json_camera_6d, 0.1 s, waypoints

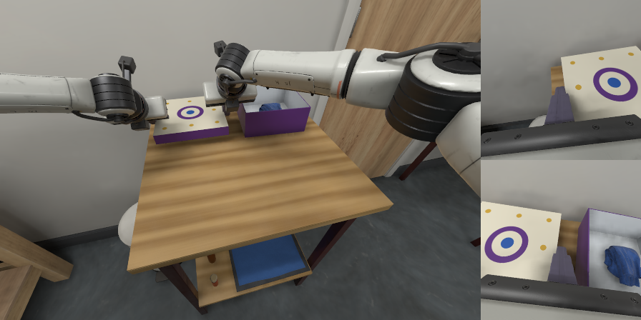R -46 -160 620, -14 8 99, 98 -16 15, 0. L -268 -124 584, -18 -6 98, 97 -16 17, 0. Base. Head 0 44. Camera 367, 0 -72 -69
{"right": {"position": [-0.046, -0.160, 0.620], "rotation": [-0.167, -0.984, 0.058, 0.976, -0.157, 0.149], "gripper": 0.000}, "left": {"position": [-0.268, -0.124, 0.584], "rotation": [-0.143, -0.986, -0.083, 0.973, -0.156, 0.171], "gripper": 0.000}, "base": [0.000, 0.000, 0.000], "head": [-0.003, 0.767]}

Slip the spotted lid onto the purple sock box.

{"right": {"position": [-0.051, -0.185, 0.593], "rotation": [-0.168, -0.984, 0.058, 0.975, -0.157, 0.160], "gripper": 0.000}, "left": {"position": [-0.263, -0.151, 0.559], "rotation": [-0.142, -0.987, -0.081, 0.975, -0.153, 0.163], "gripper": 0.000}, "base": [0.000, 0.000, 0.001], "head": [-0.013, 0.766]}
